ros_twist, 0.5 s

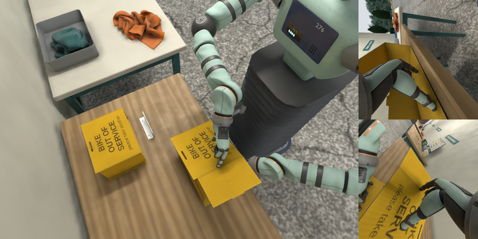R 501 160 195, 29 3 -96, 40 90 15, 61, tips 13 -11 103, 13 88 104, 5 37 63. L 450 202 12, 65 5 -76, -9 100 -2, 58, tips 13 11 103, 13 -82 106, 5 -37 63. Base. Camera 695 335 924, -17 -42 -89, -89 46 -5

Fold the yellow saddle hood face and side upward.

right_twist: {linear: {x: 0.000, y: 0.015, z: -0.020}, angular: {x: -0.14, y: -0.04, z: 0.03}}
right_gripper: {position: 0.060}
right_thumb: {thumb_x: 0.000, thumb_y: 0.000, thumb_z: 0.000}
right_index: {index_x: -0.001, index_y: -0.003, index_z: 0.000}
right_middle: {middle_x: 0.000, middle_y: 0.000, middle_z: 0.000}
left_twist: {linear: {x: 0.000, y: 0.000, z: 0.000}, angular: {x: 0.00, y: 0.00, z: 0.00}}
left_gripper: {position: 0.043}
left_thumb: {thumb_x: 0.000, thumb_y: -0.002, thumb_z: 0.000}
left_index: {index_x: 0.000, index_y: -0.004, index_z: -0.001}
left_middle: {middle_x: 0.000, middle_y: 0.000, middle_z: 0.000}
cmd_vel: {linear: {x: 0.000, y: 0.000}, angular: {z: 0.000}}
